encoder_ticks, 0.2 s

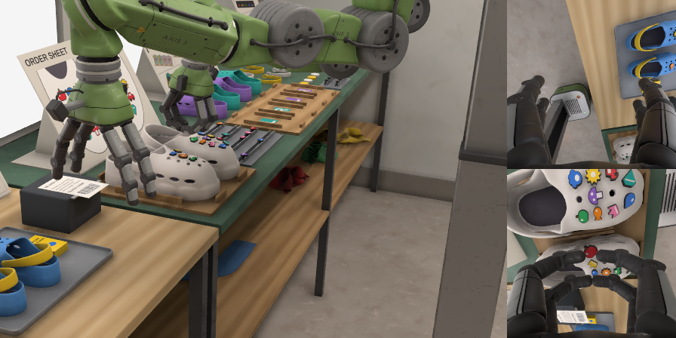R joints -31 12 30 69 131 130 -8, 521 52 124, 13 3 -99, -98 17 -12, 12, tips 18 -15 131, 18 14 131, -18 8 128, -18 -7 128. L joints 50 15 69 23 128 138 -117, 414 594 227, 0 0 -100, 97 -26 0, 126, tips 18 74 147, 18 -74 147, -18 -74 147, -18 74 147. Torso joints 788. Base. Camera -87 1448 626, 28 -89 -36, -95 -32 4
1701,2188,2385,2832,3534,3529,1961,12,18,-15,131,18,14,131,-18,8,128,-18,-7,128,2617,2218,2838,2313,3503,3615,712,126,18,74,147,18,-74,147,-18,-74,147,-18,74,147,788,0,0,2048

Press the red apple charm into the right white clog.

1646,2274,2327,2777,3528,3491,2129,0,19,-9,128,18,5,127,-18,7,127,-18,-7,127,2617,2218,2839,2312,3503,3616,711,126,18,74,147,18,-74,147,-18,-74,147,-18,74,147,788,0,0,2048
